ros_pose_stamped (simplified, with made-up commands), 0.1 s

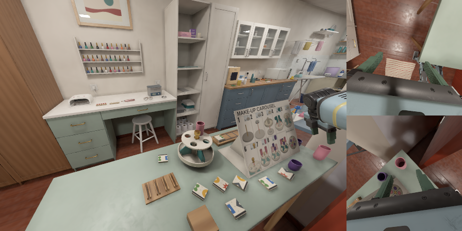R 366 -852 145, -25 -42 -87, -87 49 1, 62. L 344 429 169, 1 0 -100, 0 -100 0, 110. Base. Camera 215 -34 474, 83 -33 -44, -37 -93 0
right_pose: {position: {x: 0.3657, y: -0.8517, z: 0.1452}, orientation: {x: 0.491, y: -0.833, z: 0.124, w: 0.220}}
right_gripper: {position: 0.0622}
left_pose: {position: {x: 0.3440, y: 0.4285, z: 0.1693}, orientation: {x: -1.000, y: 0.000, z: -0.005, w: 0.001}}
left_gripper: {position: 0.1100}
base: {forward: 0.0000, left: 0.0000, turn_left: 0.000}

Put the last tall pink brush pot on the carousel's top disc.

right_pose: {position: {x: 0.3519, y: -0.8932, z: 0.1270}, orientation: {x: 0.572, y: -0.775, z: 0.160, w: 0.217}}
left_pose: {position: {x: 0.3441, y: 0.4287, z: 0.1692}, orientation: {x: -1.000, y: 0.000, z: -0.005, w: 0.001}}
base: {forward: -0.0001, left: 0.0000, turn_left: 0.000}
